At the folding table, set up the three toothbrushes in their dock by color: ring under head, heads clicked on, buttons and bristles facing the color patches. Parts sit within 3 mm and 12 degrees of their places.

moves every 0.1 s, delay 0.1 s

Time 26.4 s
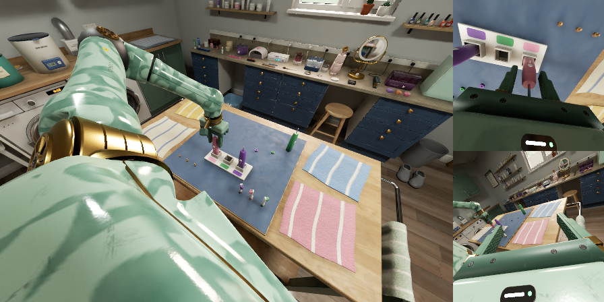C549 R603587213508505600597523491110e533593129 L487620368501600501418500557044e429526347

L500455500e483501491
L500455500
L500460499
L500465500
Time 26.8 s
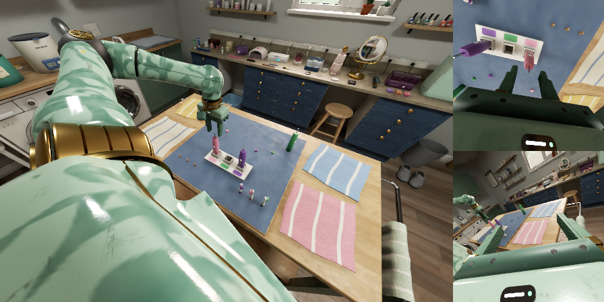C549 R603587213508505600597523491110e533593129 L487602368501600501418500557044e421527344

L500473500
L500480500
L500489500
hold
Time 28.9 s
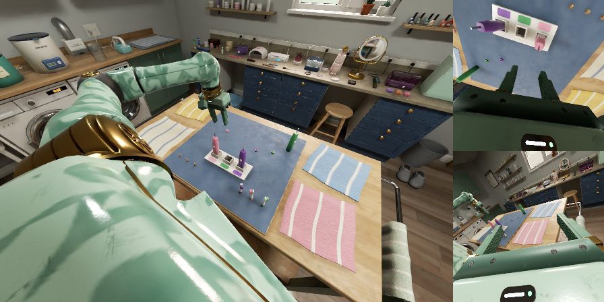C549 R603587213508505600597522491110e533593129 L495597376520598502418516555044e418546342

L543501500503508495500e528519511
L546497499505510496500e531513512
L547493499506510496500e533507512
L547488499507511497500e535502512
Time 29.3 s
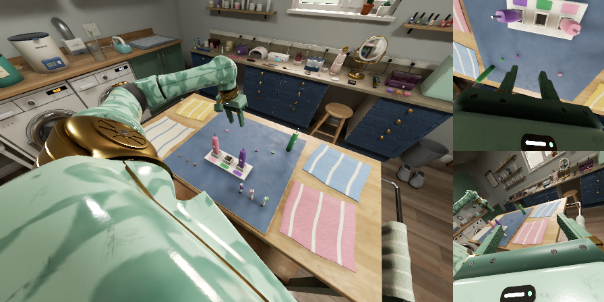C549 R603587213508505600597523491110e533593129 L510598376526597503425518564044e430554346

L545485498508510498500e534497511
L542482498509510498500e532493510
L538481498509509499500e529490508
L533481498509508499500e526489507
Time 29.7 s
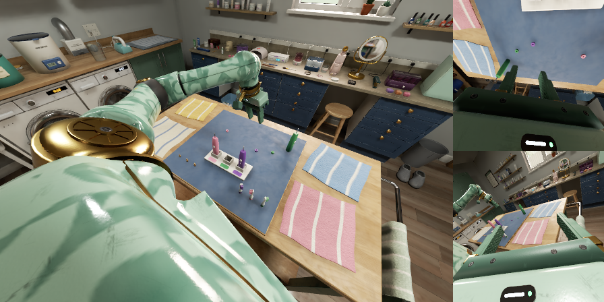C549 R603587213508505600597523491110e533593129 L531592375530595510437512577044e444554351

L527481499508507500500e522489505
L521484499507506500500e519489504
L516487499506505500500e512492502
L511491499505503500500e508495501
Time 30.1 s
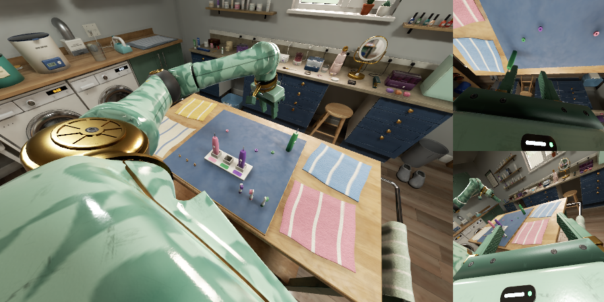C549 R603587213508505600597523491110e533593129 L542585374531593517445503584044e454549353

L506494500e505496501
hold
hold
hold
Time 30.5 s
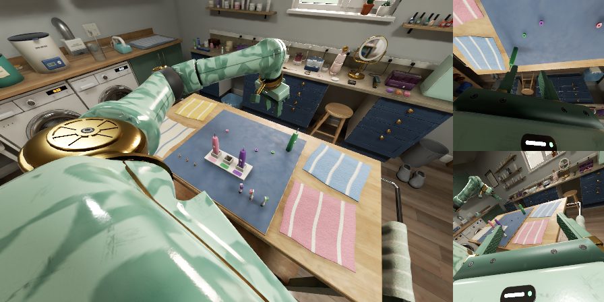C549 R603587213508505600597523491110e533593129 L544582374532593520447500585044e457547354

L510507500
L522514501500500500505
L534521503
L541525504500500500506
L544527504
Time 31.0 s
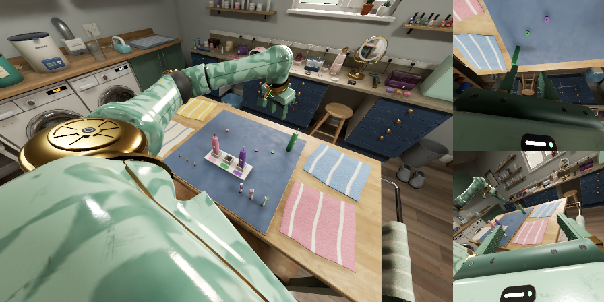C549 R603587213508505600597523491110e533593129 L552588375531593520447500585044e465550353

L545528504
L541525503
L537522503
L529517503502501499500
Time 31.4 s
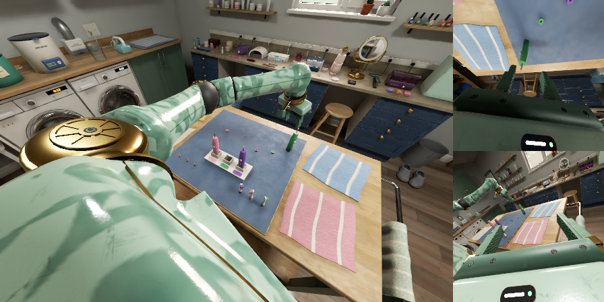C549 R603587213508505600597523491110e533593129 L569598376531593519447501585050e484555349

L521513502
L512507501
hold
hold
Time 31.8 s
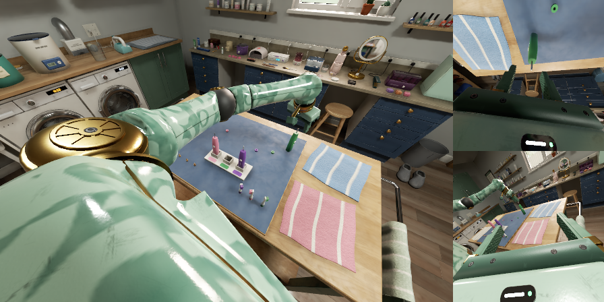C549 R603587213508505600597523491110e533593129 L580605377532593519447500585050e494557344

hold
L500500500
hold
L500501500
L499509502500499500500
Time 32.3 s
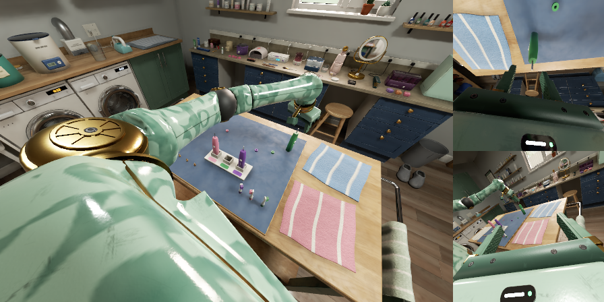C549 R603587213508505600597523491110e533593129 L580605377532593520447500585050e494557344

L498518504
L498527504500498500500
L498532503500498500500
L499530501
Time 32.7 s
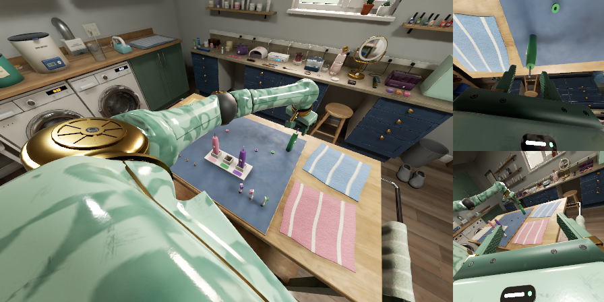C549 R603587213508505600597523491110e533593129 L580610379532593520446500584050e495559342

L499524500
L499517500
L499512500
hold
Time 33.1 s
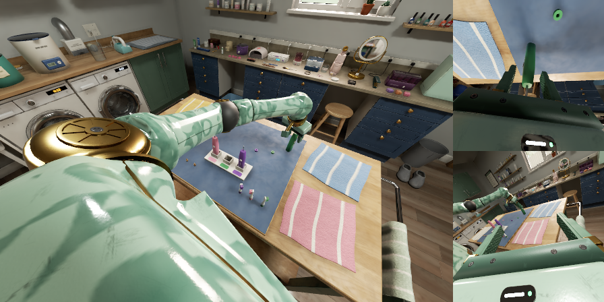C549 R603587213508505600597523491110e533593129 L580623379531593520445500584050e496564340

hold
hold
L500500500500500500460
L500500500500500500460
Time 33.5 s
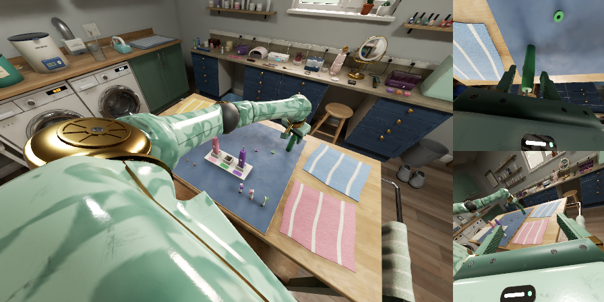C549 R603587213508505600597523491110e533593129 L580624379531593521445500584050e496564340

L500500500500500500471
hold
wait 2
L493492499
L485484499500501500500
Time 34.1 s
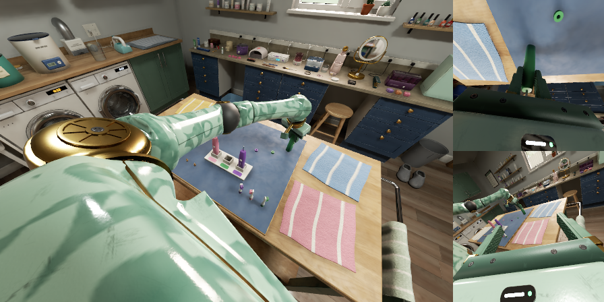C549 R603587213508505600597523491110e533593129 L580624379531593521445500584023e497564340

L471481497499509500500
L460483494499517500500e448496520
L452486491499523500500e442494519
L450489488499524500500
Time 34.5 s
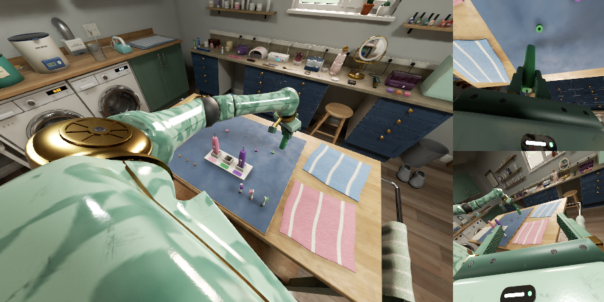C549 R603587213508505600597523491110e533593129 L567617377535593516459500591023e482564346

L450492486499525501500
L450493486499525501500
L449493486499525500500
L448493486499525500500
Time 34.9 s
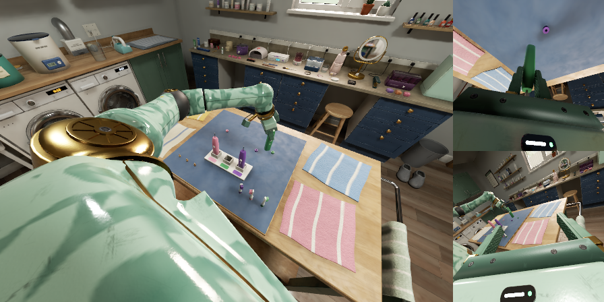C549 R603587213508505600597523491110e533593129 L546614372537593503494500600023e459561351

L448494485499525500500
L448494485499525500500
L448495484499525500500
L449496484499524501500
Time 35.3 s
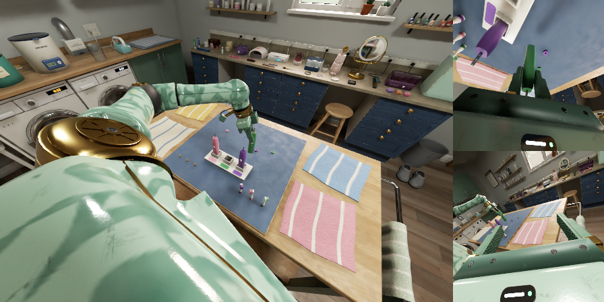C549 R603587213508505600597523491110e533593129 L525612366536593489529500596023e439556349

L454498485500522501500
L460499486500519500500
L468501488499512500500
L476501490499505500500
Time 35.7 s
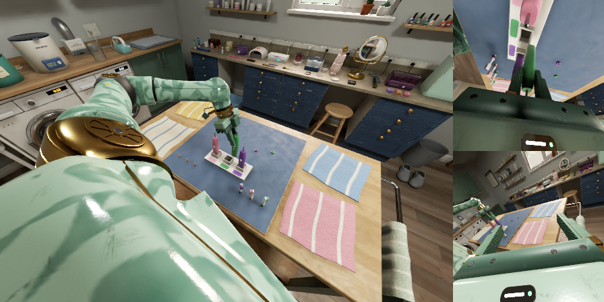C549 R603587213508505600597523491110e533593129 L509611361532593481553500585023e425548345

L486501495
L494500498
hold
hold
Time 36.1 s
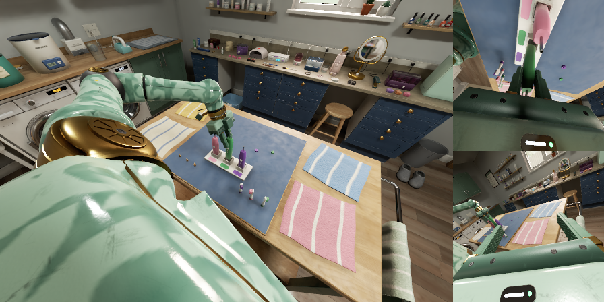C549 R603587213508505600597523491110e533593129 L502612358531593478557500582023e420544343

hold
L499500501501500499500
L498502503502499499500
L498504502502499499500
L498506501
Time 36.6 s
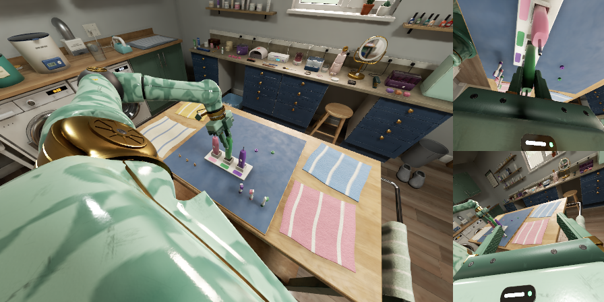C549 R603587213508505600597523491110e533593129 L502612359531593480556499583023e419544343

L499509500
L500512500
L500513500
L499513500
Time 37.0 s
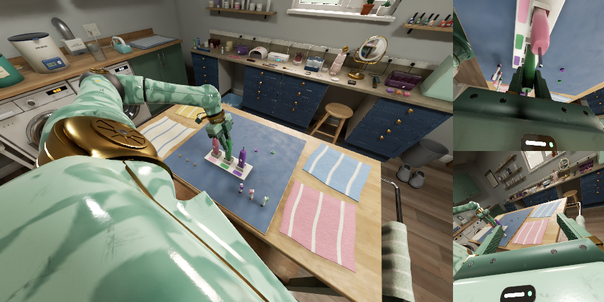C549 R603587213508505600597523491110e533593129 L501617359532593480556498583023e420545343

L499510500
L500506500500500500521
hold
hold
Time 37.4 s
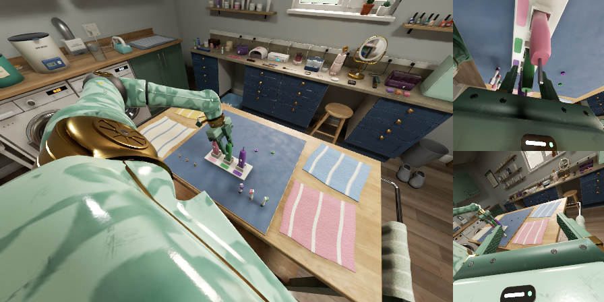C549 R603587213508505600597523491110e533593129 L501621359532593480556498583044e420546343

hold
hold
hold
L501487498502502501500
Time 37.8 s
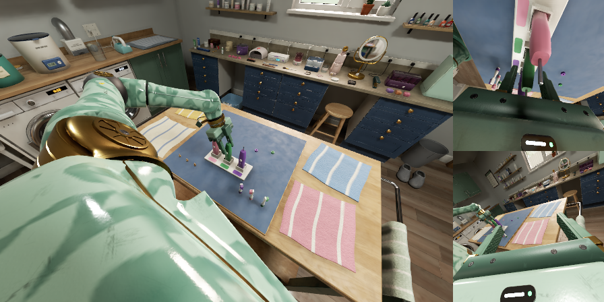C549 R603587213508505600597523491110e533593129 L501621359532593480556498583044e420547343

L503474496505504502496
L509461496509508503500
L516457498512511505494
L529464506513512506500
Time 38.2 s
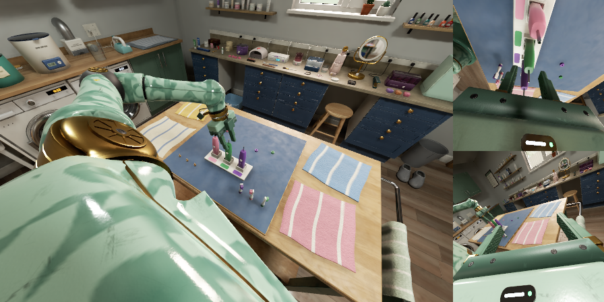C549 R603587213508505600597523491110e533593129 L504609358528595487563492578044e420544343

L541477514513513506500
L547495520513514507497
L548509522513514508496e561523514
L546521520513513508500
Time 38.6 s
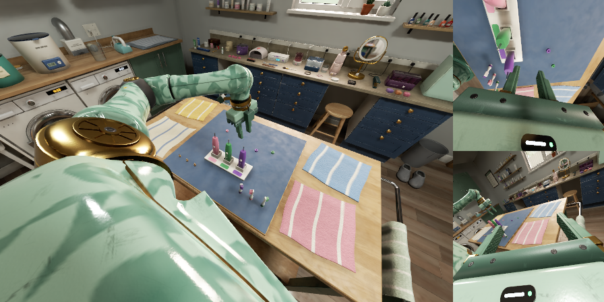C549 R603587213508505600597523491110e533593129 L520602364517598501577486562034e436552349

L544527518513513508500
L541533514512514509500
L539537512512514509500
L537541510512514510500
